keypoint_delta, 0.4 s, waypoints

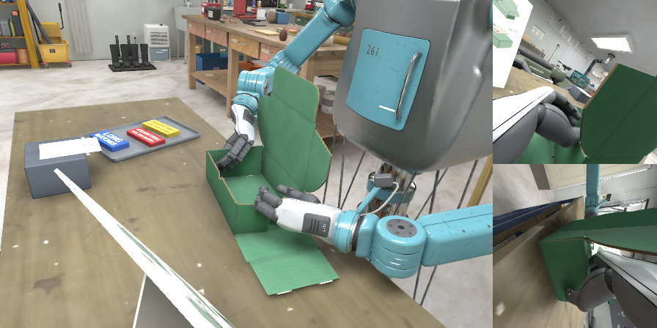R -35 366 704, -57 76 -31, 33 -14 -93, 10, tips 16 38 122, 21 63 124, 4 62 125. L 71 333 534, -36 18 92, 93 10 34, 16, tips 20 -32 124, 21 -65 125, 6 -61 124. Base. Camera 404, 3 46 89, 100 -6 0

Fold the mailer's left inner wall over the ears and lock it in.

R498504507502494480495495498t502518493i500488497m501489496 L499512499507499503496500499t495503500i500500500m498496501 B500500500
